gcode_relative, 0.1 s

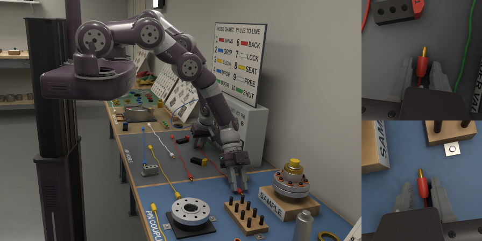R 542 -215 18, 15 -55 -82, -96 -29 1, 29. L 428 156 17, -13 40 -91, 96 29 0, 29. Base. Camera 297 -1110 550, 3 95 -31, 100 -2 4

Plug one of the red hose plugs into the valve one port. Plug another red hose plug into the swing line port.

T1 G91 G1 X0.0 Y0.0 Z0.0 A0.0 B0.0 C0.0 S2.6
T2 G91 G1 X0.0 Y0.0 Z0.0 A0.0 B0.0 C0.0 S4.5
